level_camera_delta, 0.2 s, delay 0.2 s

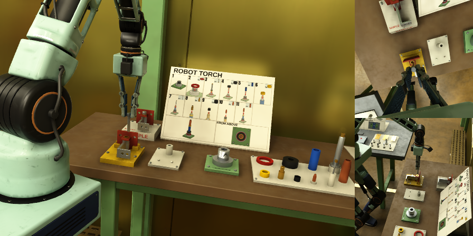R -133 314 1040, 1 100 0, 99 -1 -16, 17. Camera 472, 3 30 95, 100 -9 0

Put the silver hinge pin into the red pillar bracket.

R494510500500500501492
